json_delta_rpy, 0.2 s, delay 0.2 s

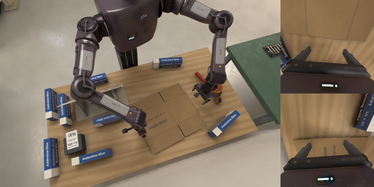R 535 -219 107, 0 0 -100, -100 1 0, 110. L 541 270 103, 0 0 -100, -100 1 0, 110. Base. Camera 674 -261 1069, -35 16 -92, 48 88 -3

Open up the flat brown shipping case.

{"right": {"position": {"x": -2.5, "y": -2.1, "z": -30.2}, "rotation": {"roll": 0.0, "pitch": 0.2, "yaw": -0.3}}, "left": {"position": {"x": 0.6, "y": -1.4, "z": -29.1}}}
